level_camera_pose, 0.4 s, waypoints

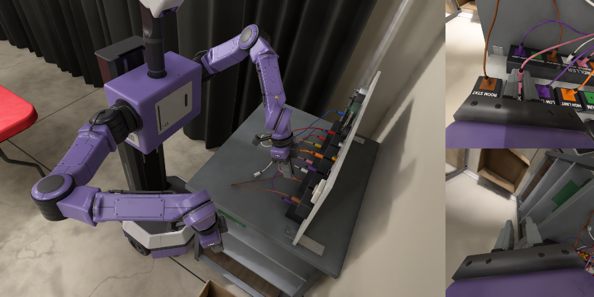R 46 743 344, 29 96 6, -20 0 98, 27. L 283 693 575, 36 91 -23, 54 0 84, 12. Base. Camera 1674, 6 72 69, 100 -8 0
R512686336529596506480500598027 L571673394536591477554500584012 B500500500

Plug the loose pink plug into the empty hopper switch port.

L572674393537590477553500585000
